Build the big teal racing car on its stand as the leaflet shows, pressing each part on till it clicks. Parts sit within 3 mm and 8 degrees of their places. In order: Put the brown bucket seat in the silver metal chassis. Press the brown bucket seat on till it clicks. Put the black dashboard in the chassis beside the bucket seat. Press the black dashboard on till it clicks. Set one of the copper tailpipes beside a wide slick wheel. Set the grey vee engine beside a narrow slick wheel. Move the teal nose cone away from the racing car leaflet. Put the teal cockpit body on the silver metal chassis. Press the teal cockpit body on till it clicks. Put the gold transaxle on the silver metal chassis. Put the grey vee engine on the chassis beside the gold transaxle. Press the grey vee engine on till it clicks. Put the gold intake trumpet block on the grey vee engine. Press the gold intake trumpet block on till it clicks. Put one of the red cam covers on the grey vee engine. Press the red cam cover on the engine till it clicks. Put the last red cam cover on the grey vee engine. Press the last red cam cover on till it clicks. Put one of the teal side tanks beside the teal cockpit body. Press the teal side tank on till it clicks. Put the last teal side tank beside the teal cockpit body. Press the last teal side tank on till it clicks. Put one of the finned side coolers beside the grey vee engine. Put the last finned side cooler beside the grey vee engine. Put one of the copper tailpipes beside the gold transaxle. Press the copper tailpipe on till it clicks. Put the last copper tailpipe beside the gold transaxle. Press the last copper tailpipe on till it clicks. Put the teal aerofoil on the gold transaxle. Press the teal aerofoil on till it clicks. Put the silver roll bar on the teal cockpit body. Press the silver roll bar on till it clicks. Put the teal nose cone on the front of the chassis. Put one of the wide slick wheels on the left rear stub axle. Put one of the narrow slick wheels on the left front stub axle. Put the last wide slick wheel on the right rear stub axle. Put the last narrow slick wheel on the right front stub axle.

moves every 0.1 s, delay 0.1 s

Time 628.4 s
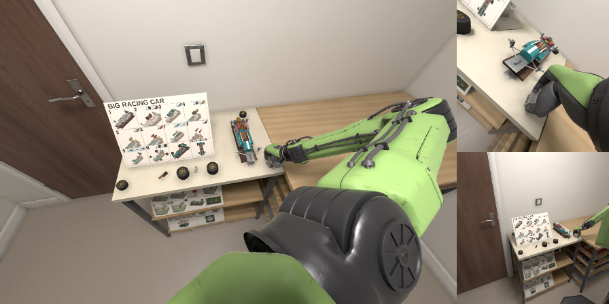C552 R547664361500600500459500591013t515528624i515568625m506544565r490541557e596559313 E462552

R500474499m500501498r500501499e498475503
R500470499e496471505
R501470499e497473504
R502472499r499501499e499475502
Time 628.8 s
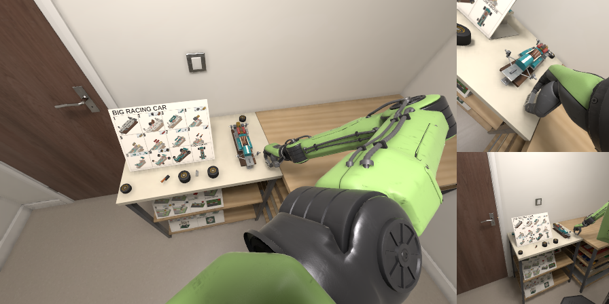C552 R547663362501600500460500592014t515528624i515568625m506545563r490542556e595558314 E462552

R503474498e500477500
R502476498e502480497
R502482498e504486494
hold
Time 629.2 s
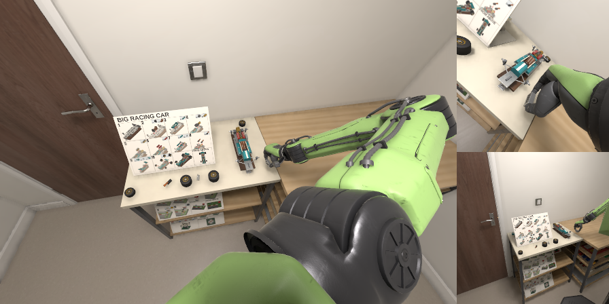C552 R547664362500600500460500591014t515528624i515568625m506545563r489543556e596559313 E462552

hold
hold
hold
hold
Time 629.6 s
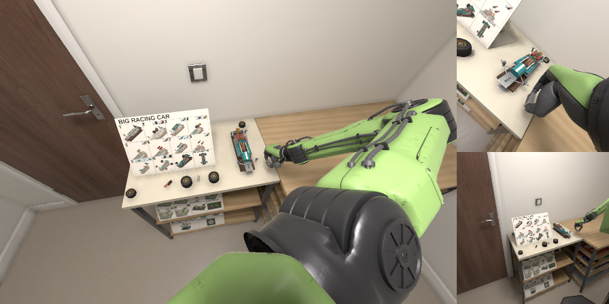C552 R548664361500600500459500591014t515528624i515568625m506545563r489543556e596559312 E462552

B499500502
B496500512
B491500529
R499499500 B485499547
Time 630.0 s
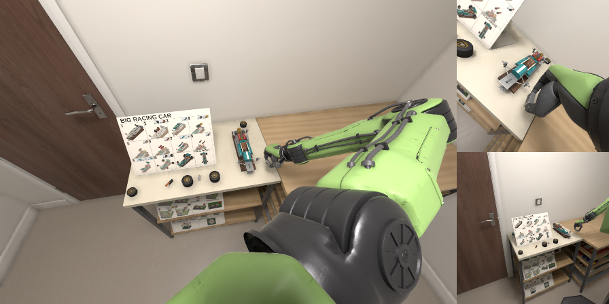C552 R547664361500600500459500591014t515528624i515568625m506545563r489543556e596559312 E462552

B480499559
B478499564
B480499560
B484499549
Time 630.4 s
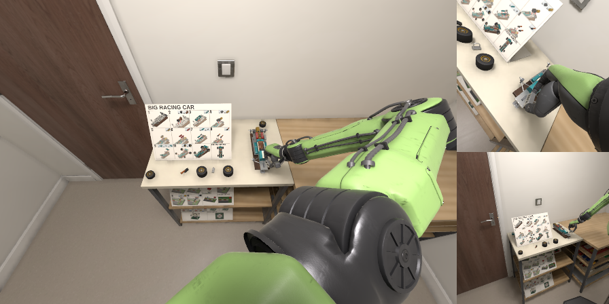C552 R547664362500600500459500591014t515528624i515568625m506545563r489543556e596559313 E462552

B490500531
B497500511
R501501500 B509500497
B524500488
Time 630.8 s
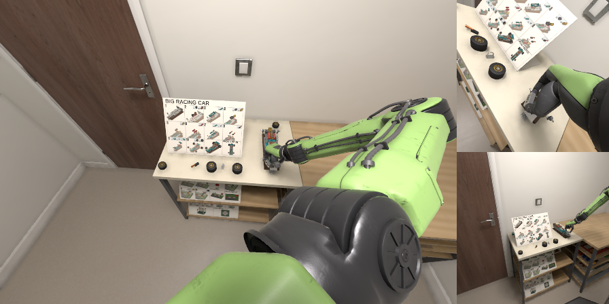C552 R547664362500600500459500591014t515528624i515568625m506545563r489543556e596559313 E462552

B539499483
B550499479
B558499477
B562498475
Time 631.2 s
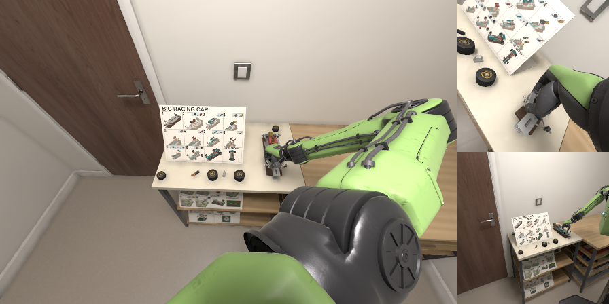C552 R548664361500600500459500591014t515528624i515568625m506545563r489543556e597559312 E462552

B563498473
B559498476
Rt504539482i508460480 B551499481
B540499485
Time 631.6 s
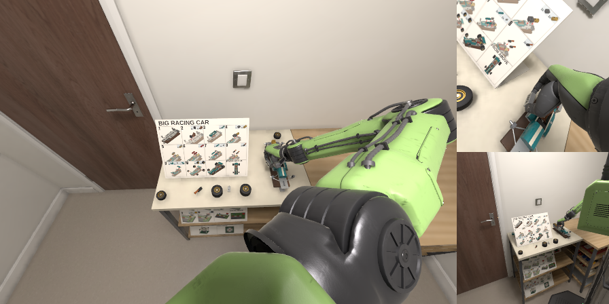C552 R548664361500600500459500591014t515528624i515568625m506545563r489543556e597559312 E462552

B526500491
B512500496
hold
R501498498
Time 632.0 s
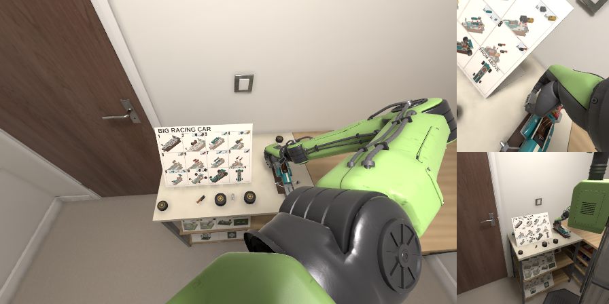C552 R548664361500600500459500591014t515528624i515568625m506545563r489543556e597559312 E462552

hold
hold
hold
hold
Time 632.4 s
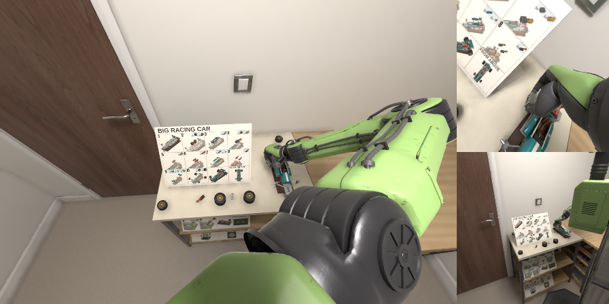C552 R548664361500600500459500591014t515528624i515568625m506545563r489543556e597559312 E462552

hold
R506499506500504500500
R511498514500509500500
R517496522500513500500
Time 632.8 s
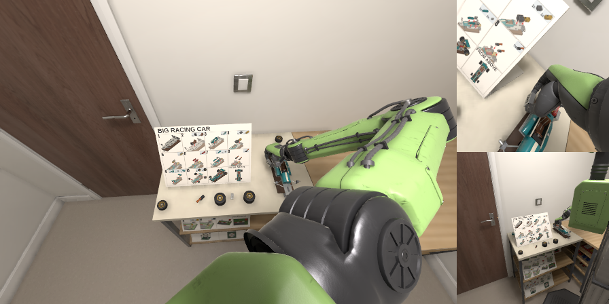C552 R550664364500600500465500594014t515528624i515568625m506545563r489543556e595558314 E462552

R519494527500516500500
R517492527501516500500
R513492523502514500500
R509494518502510500500
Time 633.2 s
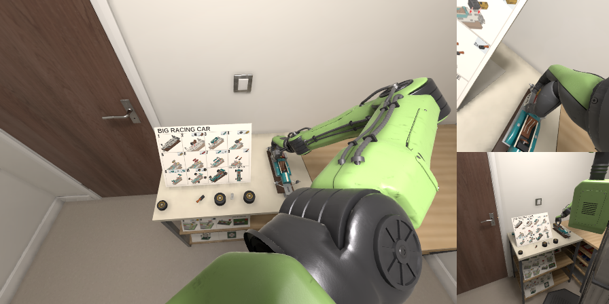C552 R557661375499600501486499599014t515528624i515568625m506545563r489543556e589552321 E462552

R506495513502507500500
R503497507
hold
R500500500500500500500
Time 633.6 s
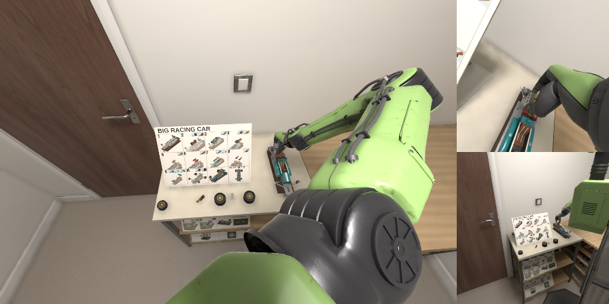C552 R558660378499600503492497600014t515528624i515568625m506545563r489543556e587550323 E462552

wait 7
R499500500
R498500500499500500500
hold
hold
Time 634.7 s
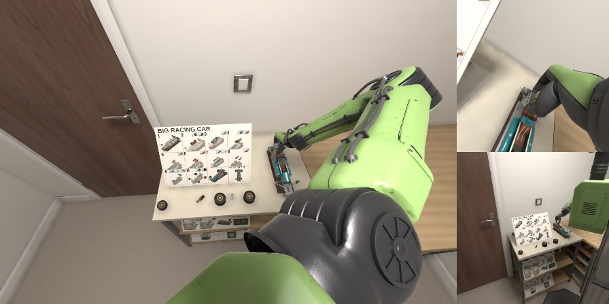C552 R558660378499600502492498600014t515528624i515568625m506545563r489543556e586550324 E462552

hold
R500500500
R500505500e500505500
R500513500e501514499
R500522500e498519501
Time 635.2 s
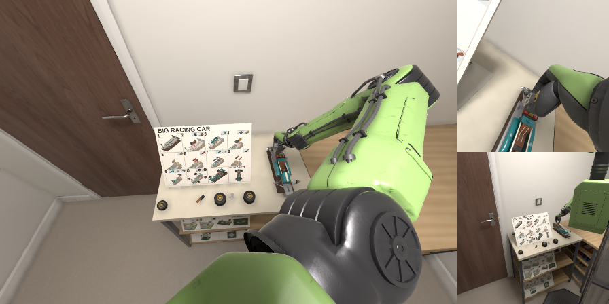C552 R558660378499600502492498600014t515528624i515568625m506545563r489543556e586551324 E462552

R499526500e497522503
R499525500e499523501
R499519500e502521498
R500510500e502512498
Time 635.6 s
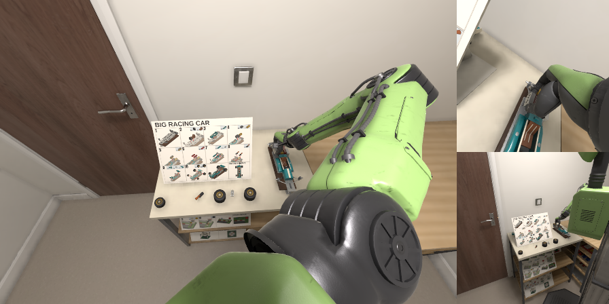C552 R558660378500600501492499600014t515528624i515568625m506545563r489543556e586550324 E462552

hold
hold
hold
hold
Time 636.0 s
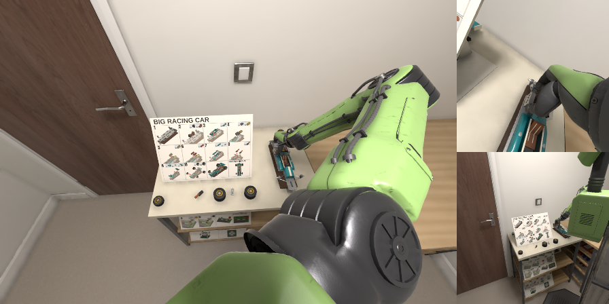C552 R558660378499600502492498600014t515528624i515568625m506545563r489543556e586550324 E462552

hold
R500502500e500503500
R500505500e500506500
R500506500e500507500
Re500504500
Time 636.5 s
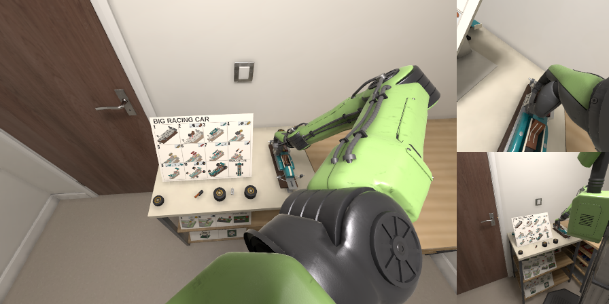C552 R558660378499600502492498600014t515528624i515568625m506545563r489543556e586550324 E462552

hold
hold
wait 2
R499501499
R499502500
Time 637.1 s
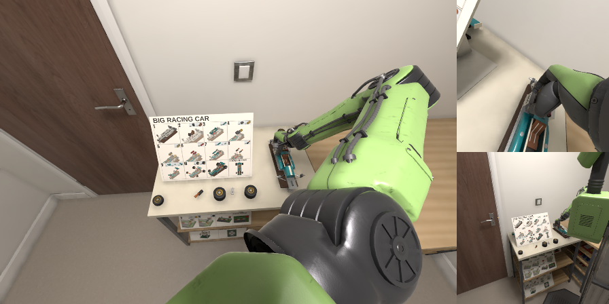C552 R558660379499600502492498600014t515528624i515568625m506545563r489543556e586550324 E462552

R500503500
R500504499
R500505499
R500507500e501505499
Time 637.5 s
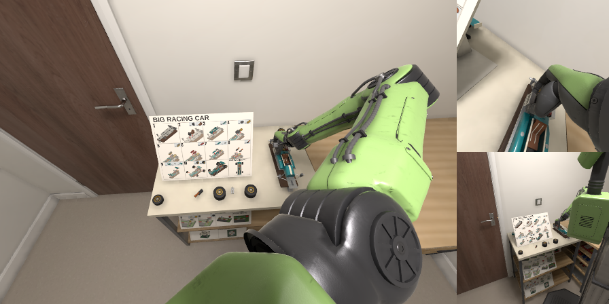C551 R558659379500600502492498600013t514528624i515568625m506545563r489543556e586550325 E462552

R500501502e500499500
Rt506540481i507462481
hold
hold
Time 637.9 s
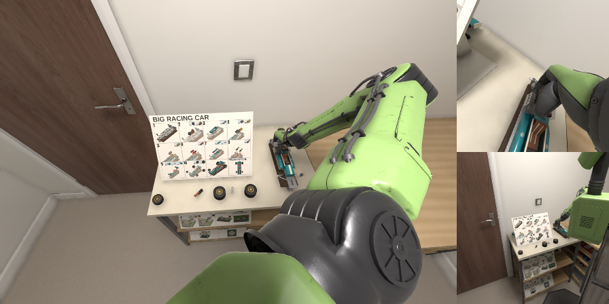C552 R558660379499600502492498600014t514526624i515566624m506545563r489543556e585549325 E462552

hold
R499501501
hold
hold
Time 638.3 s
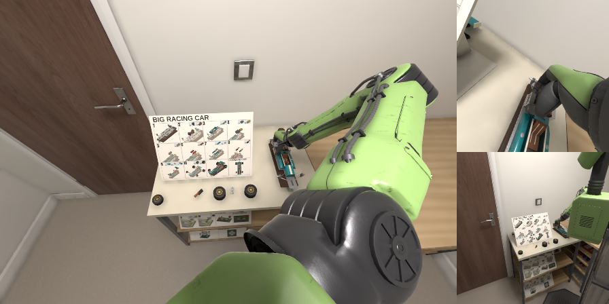C552 R558659380499600502492498600014t514527624i516567624m506545563r489543556e585549326 E462552

hold
Rt504532488i504470488
Rt501511497i501489497
R499501501t500499500i499501500
Rt499498500i499502500
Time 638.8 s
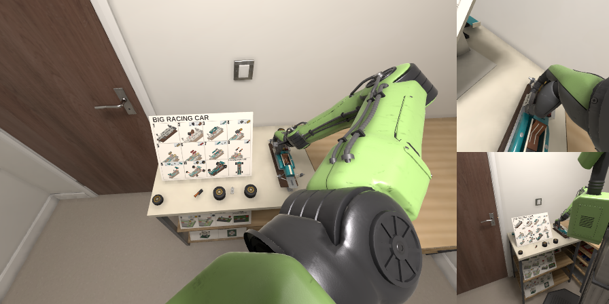C552 R558659380499600502492498600016t514525624i516567625m506545563r489543556e584549326 E462552

Rt500498500i500503500
Rt500498500i500504500
Rt501495500i499505500m500499505r500498504
Ri499503500m500498507r500499505
